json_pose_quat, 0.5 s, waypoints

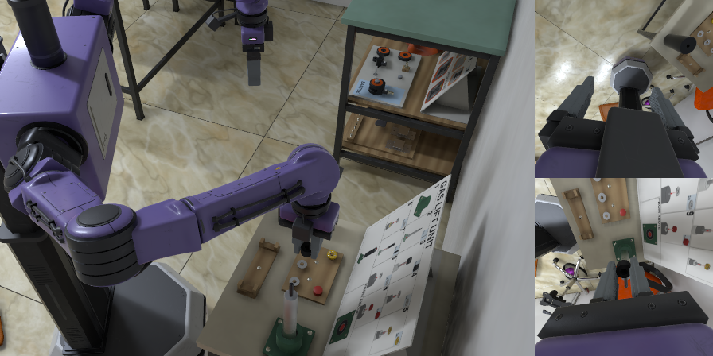R 530 -311 274, 1 0 -100, 90 -43 1, 23. L 449 164 351, 0 0 -100, 0 -100 0, 94. Base. Camera 429 -909 1106, 3 68 -73, 100 -6 -1
{"right": {"position": [0.530, -0.311, 0.274], "rotation": [0.002, 0.845, 0.534, 0.003], "gripper": 0.023}, "left": {"position": [0.449, 0.164, 0.351], "rotation": [0.000, 1.000, 0.000, 0.000], "gripper": 0.094}, "base": [0.000, 0.000, 0.000]}

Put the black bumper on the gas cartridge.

{"right": {"position": [0.497, -0.365, 0.269], "rotation": [0.001, 0.845, 0.534, -0.001], "gripper": 0.000}, "left": {"position": [0.449, 0.163, 0.351]}}
